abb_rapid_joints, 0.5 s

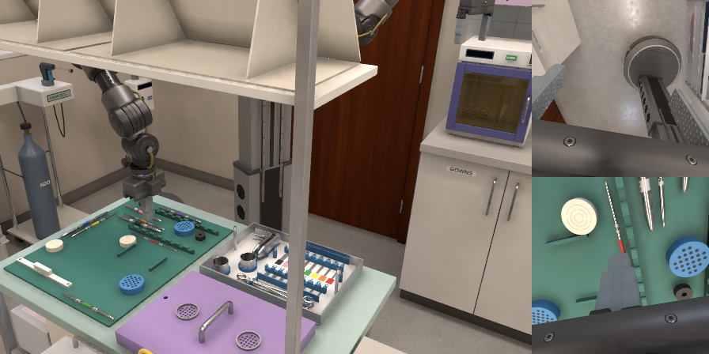R joints 67 103 -109 118 -50 -14 75, 188 -583 91, 0 0 -100, -41 91 0, 0. L joints -12 140 26 114 -72 46 139, 399 412 511, 0 0 -100, 0 -100 0, 110. Torso joints 929. Base. Camera 1314 -957 760, -75 50 -43, 55 83 1
T_ROB_R: MoveAbsJ [67.5,102.7,-109.2,118.2,-50.4,-13.7,75.4], vmax, fine, tool0;
T_ROB_R: g_MoveTo 0.0;
T_ROB_L: MoveAbsJ [-11.5,139.9,26.2,114.2,-71.7,46.4,139.4], vmax, fine, tool0;
T_ROB_L: g_MoveTo 110.0;
Set_torso [928.8];
Set_base [0.0,0.0,0.0];

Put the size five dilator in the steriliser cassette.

T_ROB_R: MoveAbsJ [63.8,95.7,-115.6,112.8,-39.8,-15.4,75.0], vmax, fine, tool0;
T_ROB_L: MoveAbsJ [-11.4,139.8,26.1,114.3,-71.8,46.4,139.4], vmax, fine, tool0;
Set_base [0.1,0.0,0.0];
